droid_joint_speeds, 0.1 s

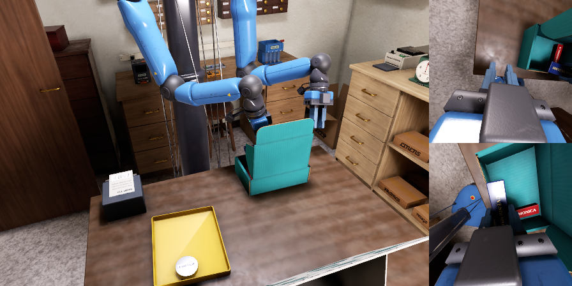R joints -39 17 90 8 -98 -39, 442 115 969, 3 20 -98, 98 -19 0, 34. L joints 34 -4 116 24 -97 -29, 436 346 989, 41 -21 -89, -6 -98 21, 22. Torso joints 804. Base. Camera 1208 -308 1536, -80 26 -54, 34 94 -5

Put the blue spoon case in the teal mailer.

[-0.04, 0.34, -0.68, 0.01, 0.30, -0.35, 0.69, 0.00, -0.01, 0.02, 0.00, 0.00, 0.00, 0.76, 0.000, 0.000, 0.000, 0.00]
